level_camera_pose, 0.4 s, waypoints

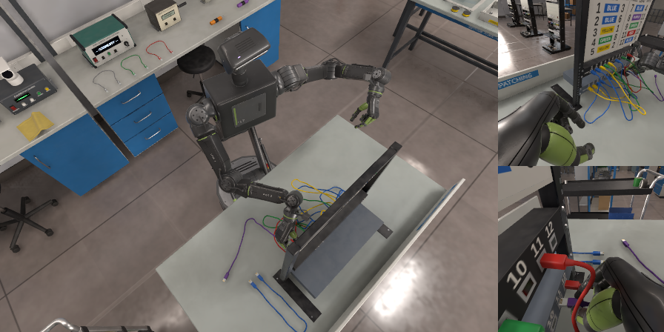R 115 1219 282, 38 78 -50, -83 4 -56, 2, tips 12 34 124, 16 57 126, 6 45 63, -10 43 56, -22 42 51. L 426 1038 805, -61 77 -18, -29 -1 96, 14, tips 15 -26 124, 15 -67 126, 7 -44 74, -10 -40 66, -21 -39 60. Base. Camera 1322, -5 87 49, 100 6 0
R529805320538578450417504444002t500500500i500500500m500500500r500500500l500500500 L607760451439577482471499596014t500500500i500500500m500500500r500500500l500500500 B500500500

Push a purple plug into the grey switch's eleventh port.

R529805320537578450417504444000t505517494i503482492
